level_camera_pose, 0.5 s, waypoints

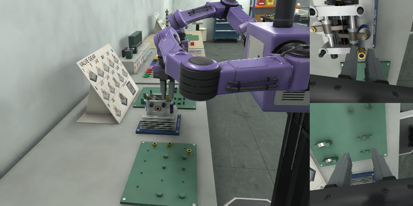R 102 322 1214, 0 100 1, 99 0 -14, 40. L 38 359 914, 0 100 0, 94 0 -34, 19. Base. Camera 496, -1 39 92, 100 3 0
R525580554500600501599500486040 L510590479500600500594500466019 B500500500

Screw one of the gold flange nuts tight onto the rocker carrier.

L510590479500600500562500578019
